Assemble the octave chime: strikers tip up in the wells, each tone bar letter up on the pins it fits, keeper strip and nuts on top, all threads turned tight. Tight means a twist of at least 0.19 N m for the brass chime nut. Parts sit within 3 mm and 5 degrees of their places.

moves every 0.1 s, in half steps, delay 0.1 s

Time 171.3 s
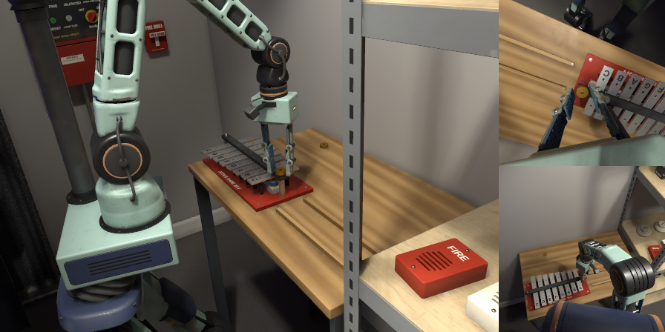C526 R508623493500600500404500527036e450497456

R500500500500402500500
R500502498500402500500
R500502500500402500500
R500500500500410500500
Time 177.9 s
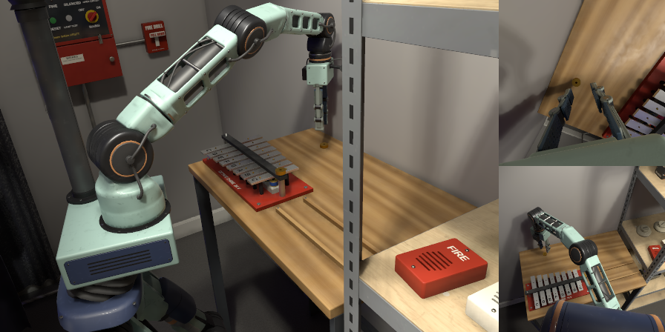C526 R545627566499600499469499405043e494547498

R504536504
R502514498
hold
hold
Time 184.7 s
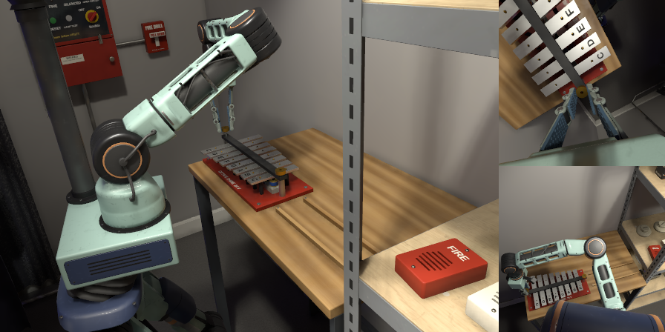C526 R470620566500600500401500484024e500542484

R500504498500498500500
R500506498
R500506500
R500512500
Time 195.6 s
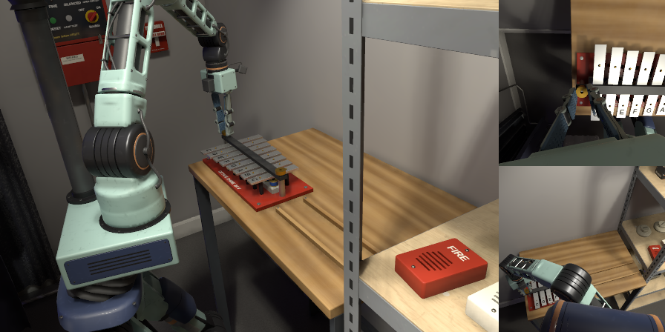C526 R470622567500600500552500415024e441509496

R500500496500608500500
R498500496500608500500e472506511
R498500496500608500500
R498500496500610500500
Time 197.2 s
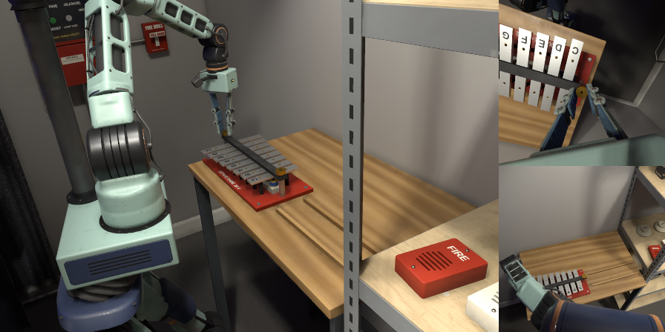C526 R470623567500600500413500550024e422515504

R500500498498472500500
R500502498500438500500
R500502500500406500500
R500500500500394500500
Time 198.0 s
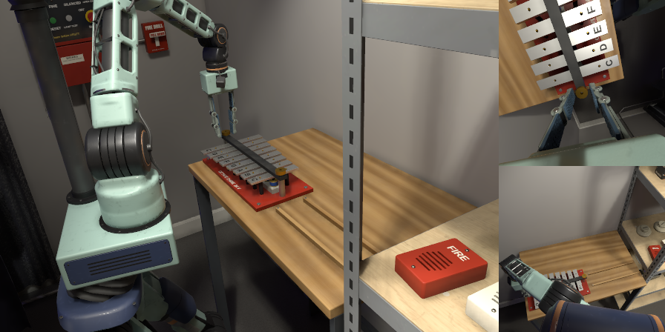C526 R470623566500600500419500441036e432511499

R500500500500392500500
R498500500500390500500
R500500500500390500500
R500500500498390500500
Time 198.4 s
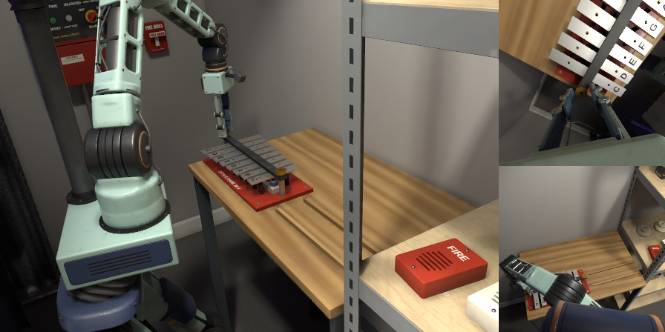C526 R470623566500600500479500402036e435510498

R500498500498392500500
R500498500500392502500
R500500500500390502500
R500500500500390500500
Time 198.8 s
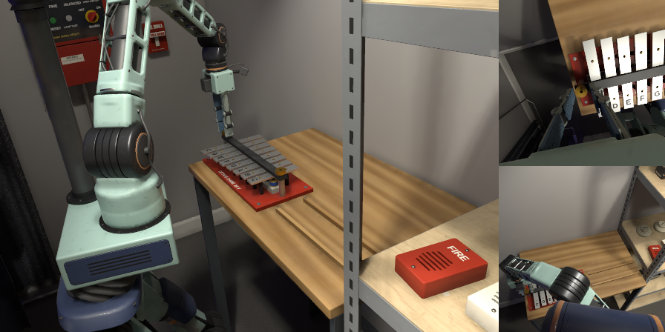C526 R470623566500600500565500424036e442509495

R500500502500390500500
R500500500500392500500
R500502500500392500500e516500496
R500500500500392500500
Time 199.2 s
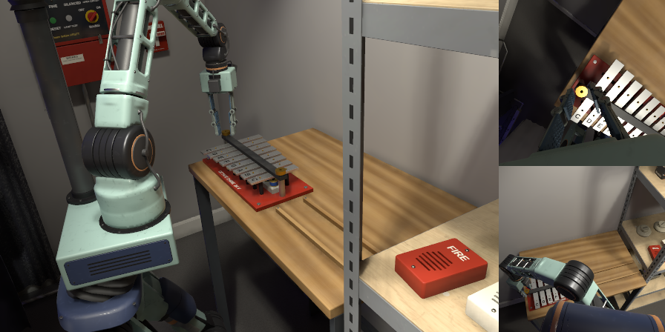C526 R470623567500600500600500497036e447509493

R500500500500392500500
R502500500500390500500
R500500500498390500500
R500500500498390500500
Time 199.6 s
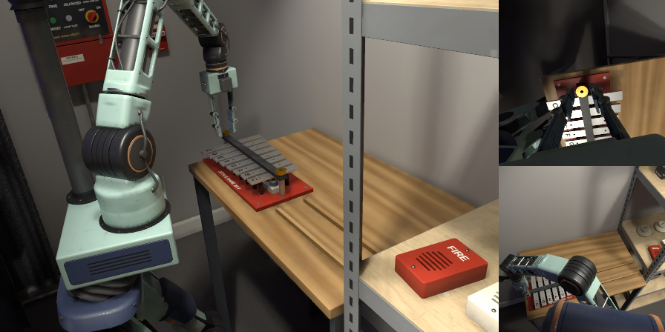C526 R470623567500600500570500571036e452510492

R500500500500392500500
R500500500500392500500
R500500500500392500500
R500500500500390502500
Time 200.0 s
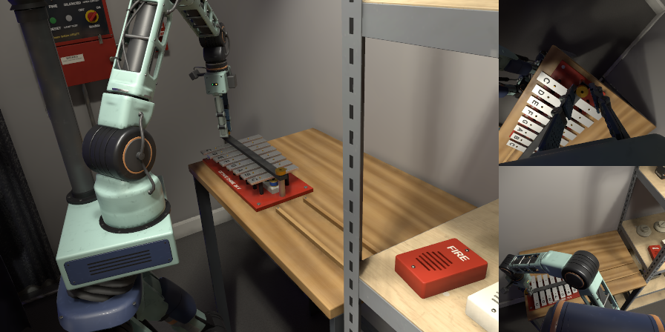C526 R470623567500600500496500600036e458511490

R500500500500390502500e520506494
R500500500500392500500
R498500500500398500500
R500500500500434500500
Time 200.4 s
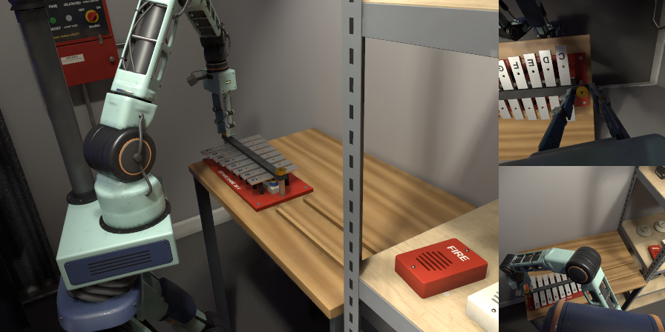C526 R470623567500600500424500565036e462512489

hold
hold
hold
R500500500500512500480
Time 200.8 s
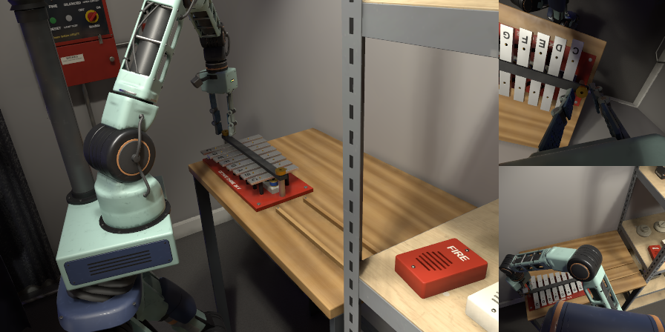C526 R470623567500600500413500550036e463512489

R500500500500528500500
R500500500500560500500
R500500500500590500500
R500500500500604500500
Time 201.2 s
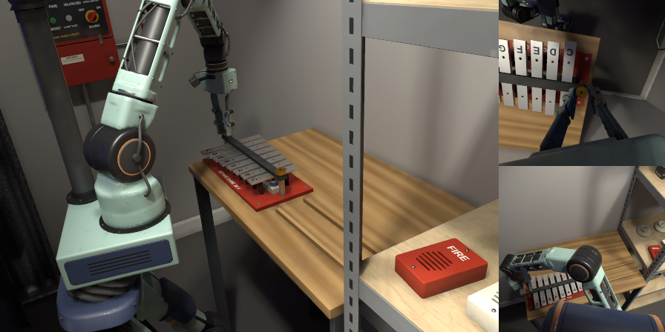C526 R470623567500600500434500575025e460511489

R500500498500606500500
R500500498500606500500
R500500498500606500500
R500500498500606500500
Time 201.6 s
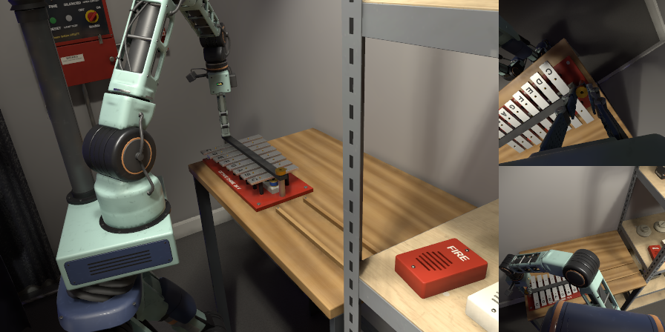C526 R470623567499600500507500600025e455510491

R500500498500606498500
R500500498500608498500
R500500498500608500500
R500500496500606500500e472498509
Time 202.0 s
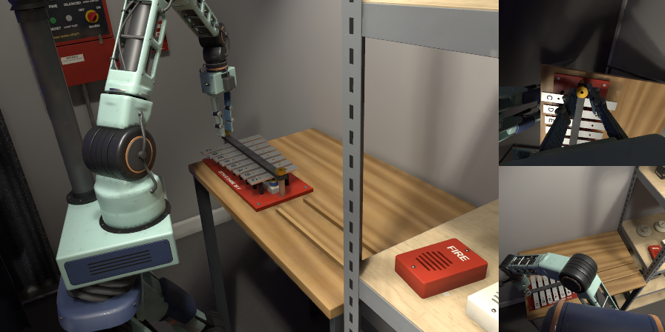C526 R470623567500600500577500564025e451510492

R500500496498604500500
R500500496498606500500
R500500496500606500500
R500500496500606500500
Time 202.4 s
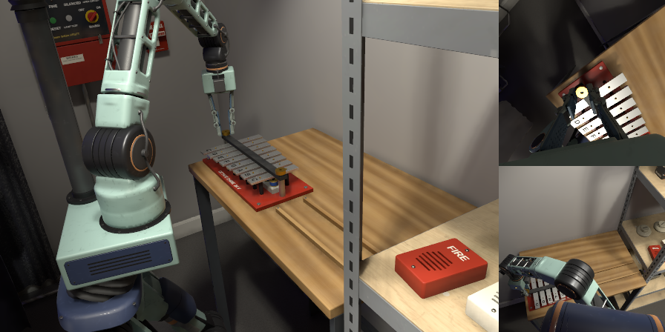C526 R470623567500600500599500489025e445509494

R500500496498606500500
R500500496498606500500
R498500496500606500500
R498500496500606500500
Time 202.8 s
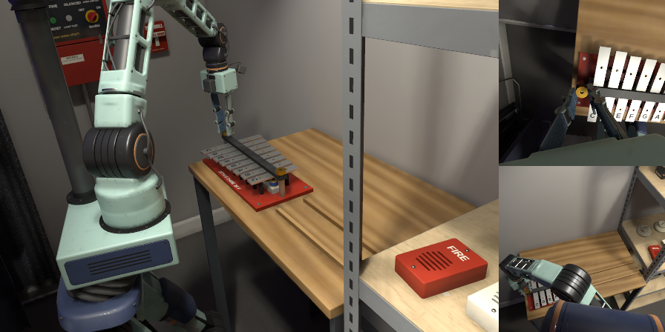C526 R470623567500600500561500421025e441510496

R498500496500604500500e472502511
R498500496500606500500
R498500496500606500500
R498500498500606500500
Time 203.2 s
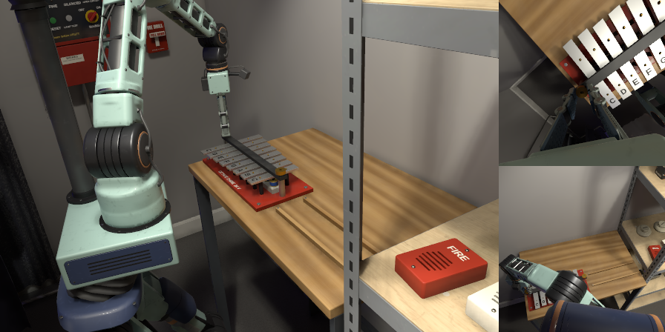C526 R470623567500600500496500400025e436510498

R498500498500606500500
R498500498500606500500
R498500498500606500500
R498500498500606500500
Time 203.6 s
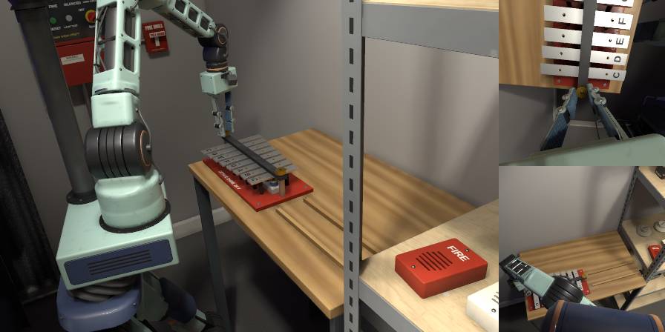C526 R470623567500600500419500441025e430511500

R498500498500606500500e470512513
R500500498500606500500
R500500498498604500500
R500500498498584500500
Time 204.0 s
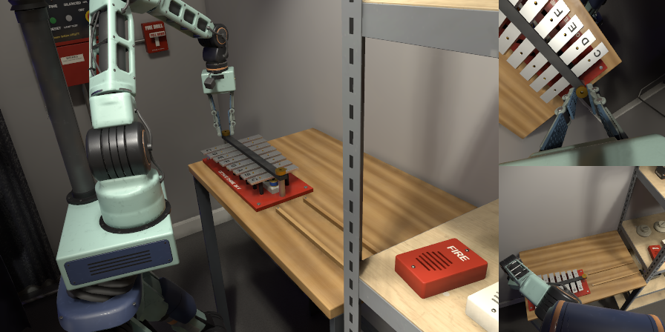C526 R470623567500600500401500517025e424514503

R500500498500564500500e472512513
R500500496500558500500e449528525
R500500496498550500500e427548539
R500500498498528498500e443540531
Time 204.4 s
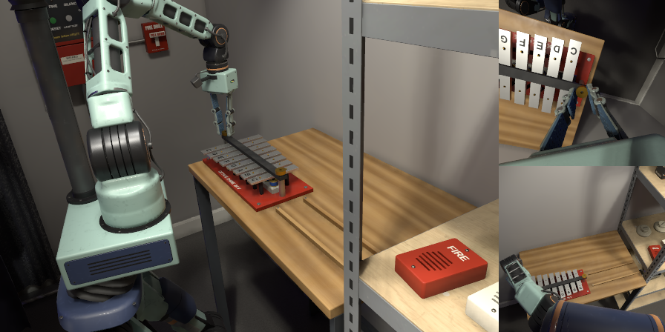C526 R470623567499600501421499562025e414520508

R500500498498508498500
hold
hold
R500500498498488500511
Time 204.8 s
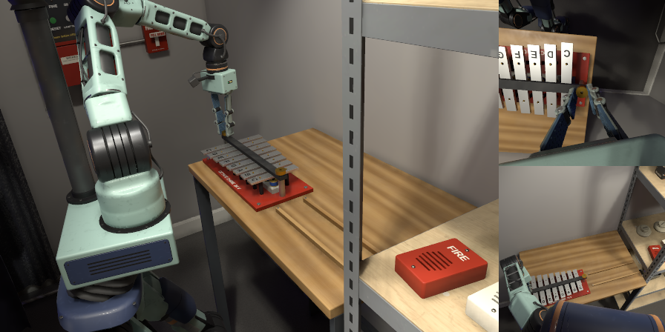C526 R470623567500600500427499568025e411522509

R502500498498472500500
R502500500500438500500
R500500500500408500500
R500500500500394500500e526482485
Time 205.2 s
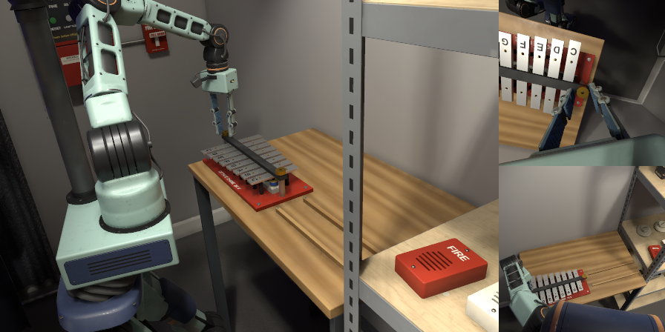C526 R470623567500600500408500540036e415519508

R500500500500390500500
R500500500500390500500
R500500500500390500500
R500500500500390502500
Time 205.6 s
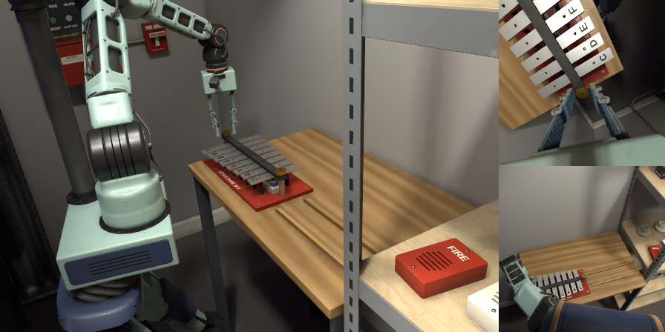C526 R470623566500600500408500460036e422515504

R500500502500392502500e526488489
R500500500500392500500
R500500500500390500500
R500498500500390502500
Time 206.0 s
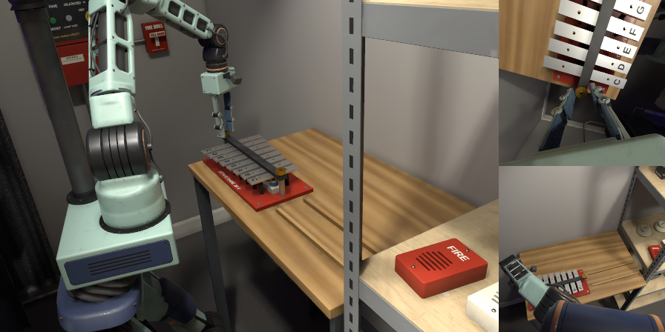C526 R470623567500600500467500406036e428513501

R500498500500390502500
R500500500500390500500
R500500500500392500500e520494492
R500500502500392500500
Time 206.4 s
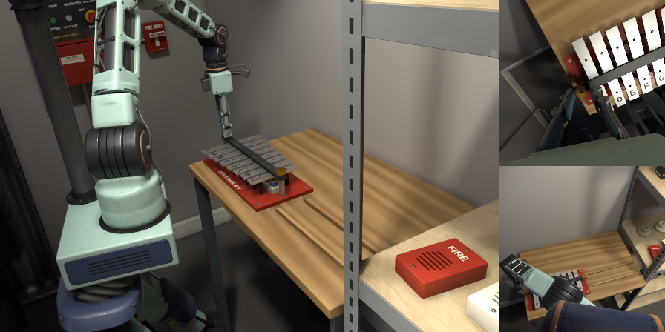C526 R470623566500600500547500412036e434511499

R500500500500390500500
R500500498500392500500
R500500500500392502500
R500500500500390502500
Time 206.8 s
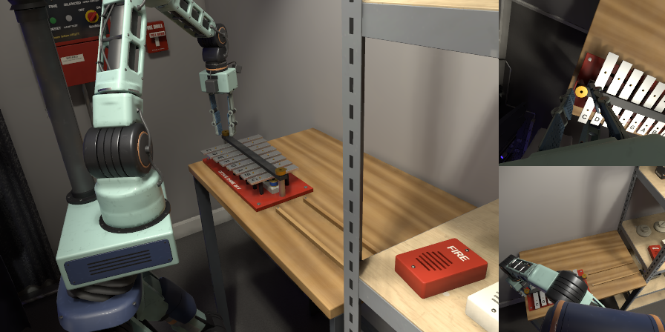C526 R470623566500600500597500474036e439510496

R502500500500390500500e518500494
R500500500500390500500
R498500502500392500500
R502500500500392500500
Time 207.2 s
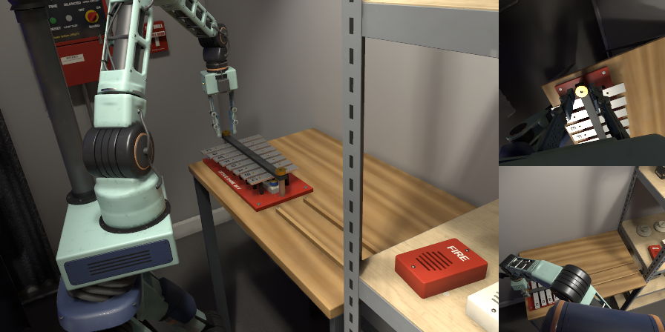C526 R470623567500600500589500545036e442510495

R500500500500392500500
R500500500500390500500
R500500500500390500500
R500500500500390500500e518500494
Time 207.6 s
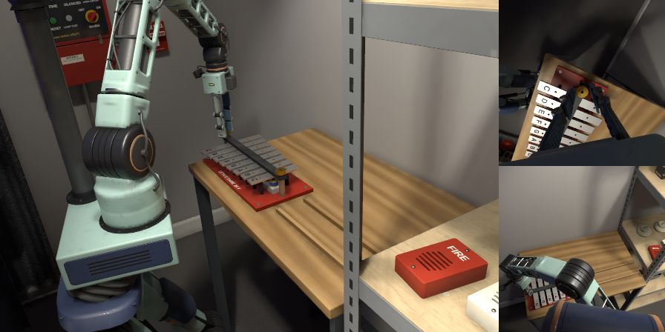C526 R470623567500600500518500598036e449510493

R500500500500392500500
R500500500500390500500
R502500500500400500500
R500500500500438500500
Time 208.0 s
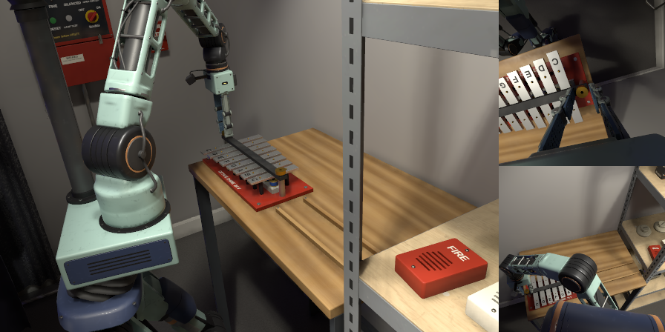C526 R470623567500600500440500580036e454510491

R500500500500476500500
hold
hold
R500500500500512500481
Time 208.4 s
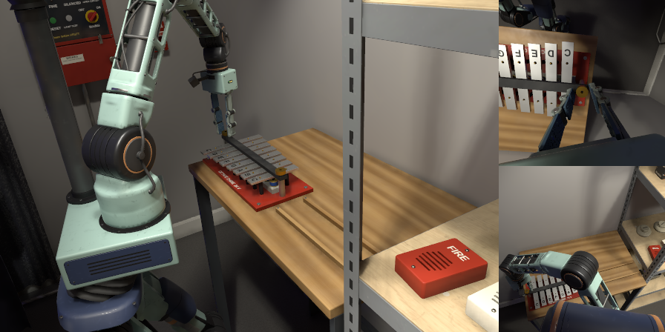C526 R470623567500600500426500567036e455510491

R500500500500528500500
R498500500500560500500
R500500500500590500500
R500500498500604500500e472498509
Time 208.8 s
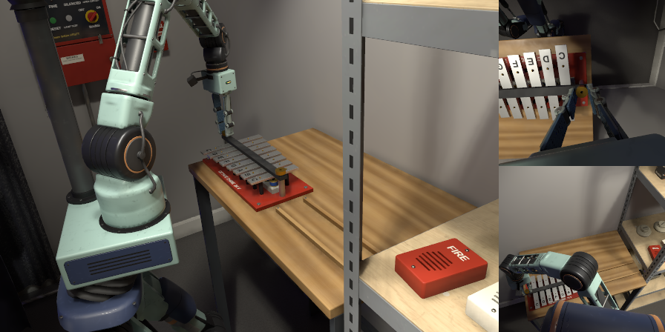C526 R470623567500600500452500588025e452510492

R500500498500606500500
R500500498500606500500
R500500498500606500500
R500500498500608500500
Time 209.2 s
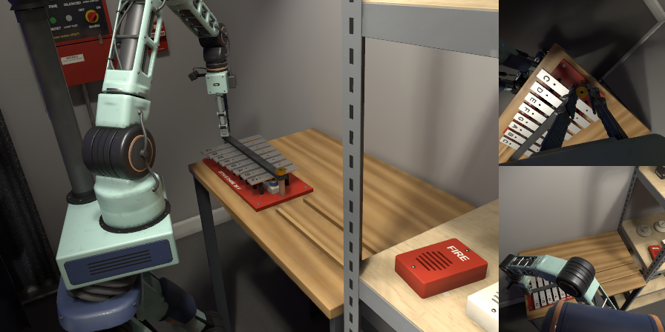C526 R470623567499600500528500596025e447509494

R500500498500608500500
R500500498500606500500e472500509
R500500498500606500500
R500500498498604500500
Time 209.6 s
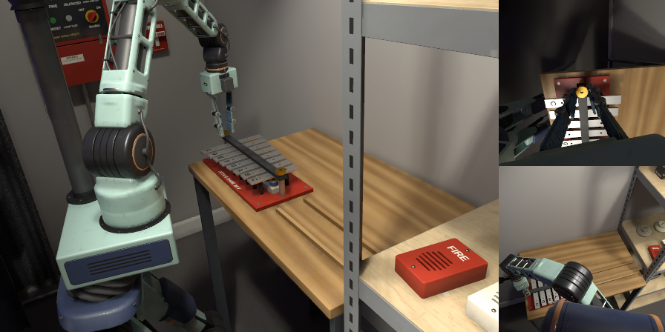C526 R470623567500600501589500546025e442509495

R500500498498606500500
R500500498498606500500
R500500498500606500500
R500500498500606500500
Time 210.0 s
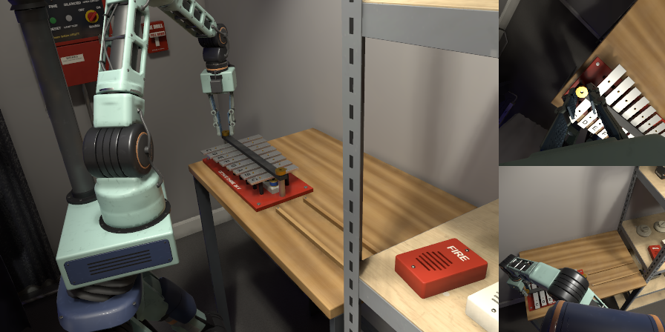C526 R470623567500600500595500469025e438510497

R500500498500606500500e470506511
R500500498500606500500
R500500498498606500500
R500500498498606500500
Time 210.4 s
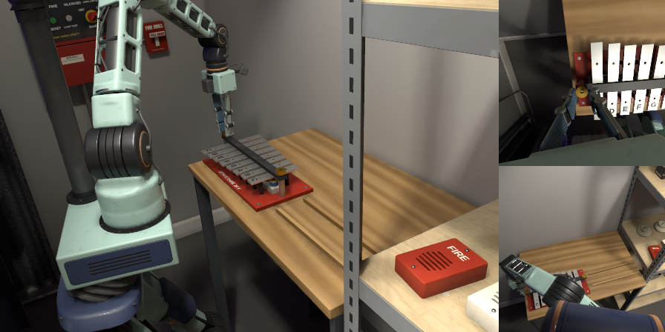C526 R470623567500600500544500410025e432511500

R500500498500604500500
R500500498500606500500
R500500498498606500500e468510513
R500500498498606498500
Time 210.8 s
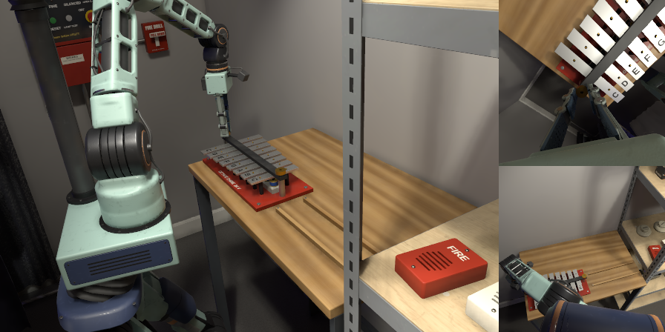C526 R470623567499600500467500406025e427513502

R500500498498606498500
R500500498500606500500
R500500498500606500500
R500500498498606500500e466520517
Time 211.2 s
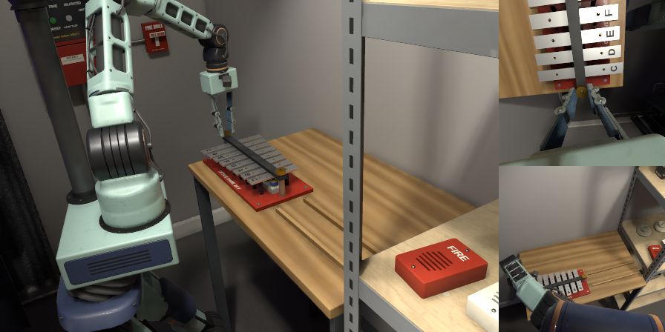C526 R470623567500600500409500458025e421516505

R500500498498600500500
R500500498498562500500
R500500498500522500500
hold
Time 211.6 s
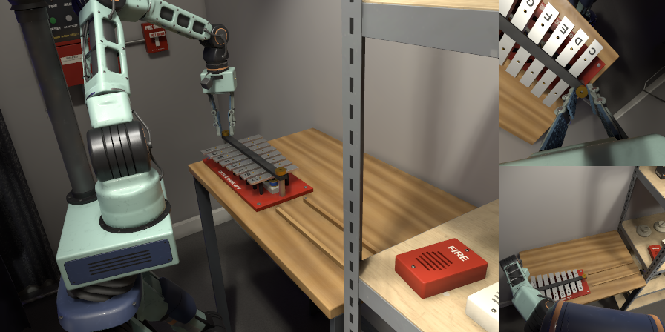C526 R470623567499600500401499512025e417518507

hold
R500500498498500500511
hold
hold
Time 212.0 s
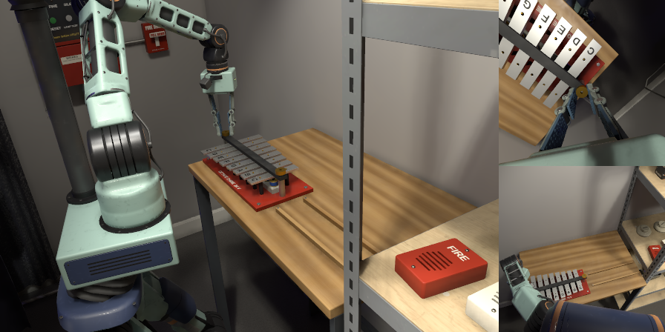C526 R470623567500600500401500514032e416518507

hold
R500490500500500500504
R500476500500502500500
R500454500
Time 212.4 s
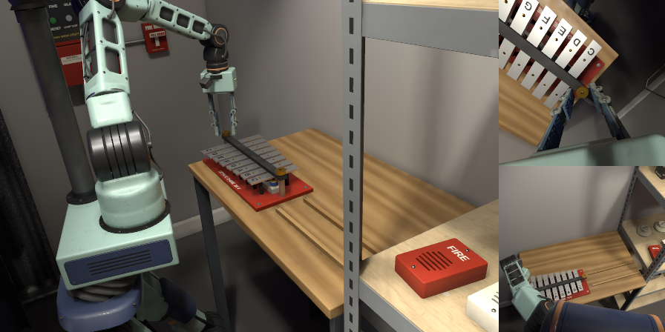C526 R470621567500600500401500514040e416518506

R500432500500498500500
R500420500
R500422502502498500500
R500436502
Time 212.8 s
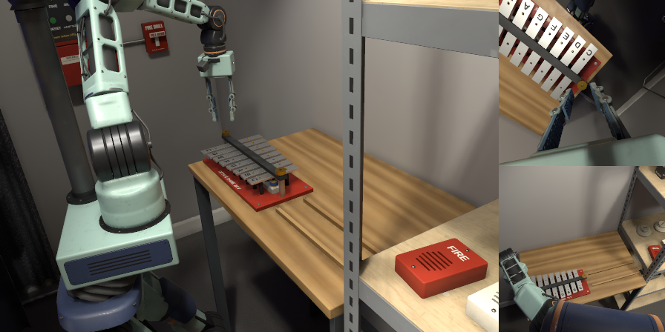C526 R470607567500600500401500513040e417513500

R500456500
R500476500
hold
R500498500
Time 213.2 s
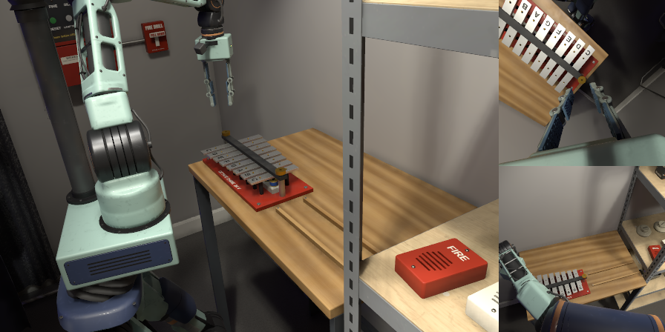C526 R470598567500600501401500513040e417511498

hold
hold
hold
hold
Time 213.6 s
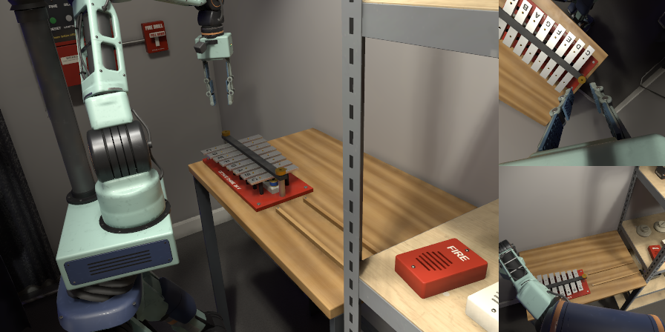C526 R470598567500600501401500513040e418511498

hold
hold
hold
hold
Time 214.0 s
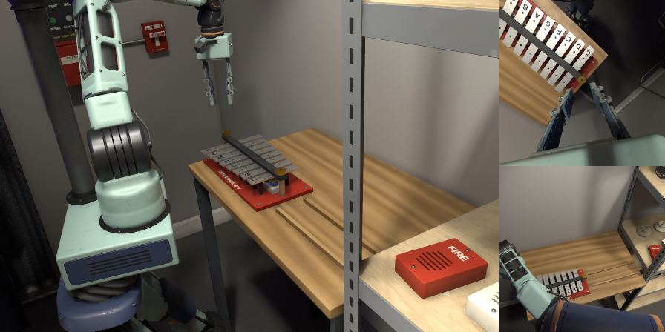C526 R470598567500600501401500513040e418511498

done
